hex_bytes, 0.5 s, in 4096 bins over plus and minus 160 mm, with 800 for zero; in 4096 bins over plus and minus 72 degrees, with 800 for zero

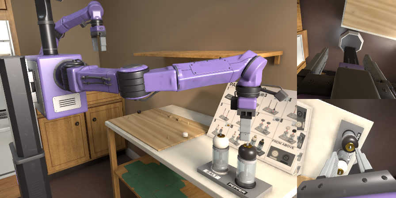R 289 290 648, 0 100 0, -44 0 -90, 46. L -280 19 1297, 0 100 0, 60 0 -80, 94. Base. Camera 475, -1 24 97, 100 5 0

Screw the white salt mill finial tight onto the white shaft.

4603E58147FD7C77C4836800800800800800800000800800800
